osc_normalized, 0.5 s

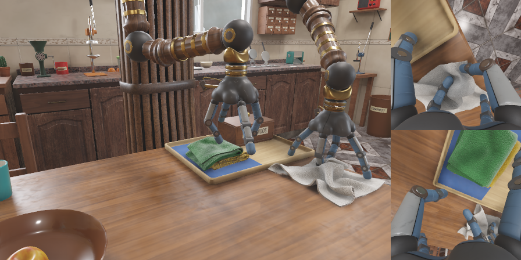R 543 -177 127, 0 0 -100, 52 85 0, 62, tips 0 -41 179, 146 0 158, 0 41 179, -146 0 158. L 701 102 17, 0 0 -100, -7 100 0, 29, tips 0 25 175, 120 0 175, 0 -23 175, -120 0 175. Base. Camera 1039 -749 389, -72 62 -30, 65 76 0

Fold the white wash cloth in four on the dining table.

[0.000, 0.000, 0.000, 0.000, 0.000, 0.000, 0.36, 0.000, 0.000, 0.000, 0.000, 0.000, 0.000, 0.000, 0.000, 0.000, 0.000, 0.000, 0.000, 0.003, 0.002, 0.002, 0.000, 0.000, 0.000, 0.76, 0.000, -0.016, 0.000, -0.008, 0.000, 0.007, 0.000, 0.015, -0.006, 0.018, 0.000, 0.008, 0.000, 0.000, 0.000]
